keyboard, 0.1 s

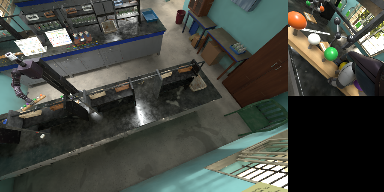R -1741 1589 679, 1 100 0, 74 -1 -68, 34, tips 13 17 104, 17 63 105, 3 63 105, -11 63 102, -23 58 91. Base. Camera 1736, 0 89 45, 100 0 0

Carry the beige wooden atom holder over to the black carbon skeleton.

> a2 s1 e1 x15
